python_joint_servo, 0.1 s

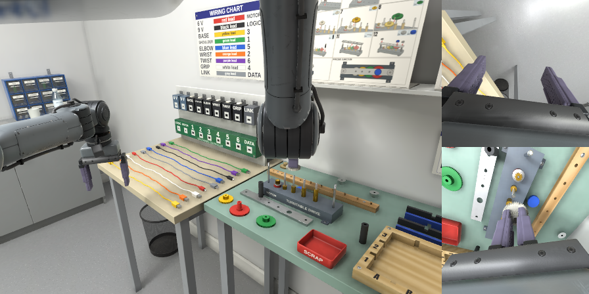R joints 9 5 22 83 18 -94 76, 442 -450 906, 0 0 -100, 90 -44 0, 12. L joints 11 -4 -17 80 2 -92 16, 481 108 896, 0 0 -100, 0 100 0, 94. Torso joints 609. Base. Camera -295 -109 1261, 93 -15 -35, -18 -98 -5
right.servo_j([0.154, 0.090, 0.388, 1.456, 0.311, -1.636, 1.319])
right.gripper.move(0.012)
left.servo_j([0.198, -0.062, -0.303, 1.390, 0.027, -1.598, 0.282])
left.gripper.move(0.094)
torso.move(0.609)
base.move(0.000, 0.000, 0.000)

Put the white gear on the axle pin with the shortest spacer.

right.servo_j([0.167, 0.084, 0.323, 1.435, 0.411, -1.625, 1.459])
right.gripper.move(0.000)
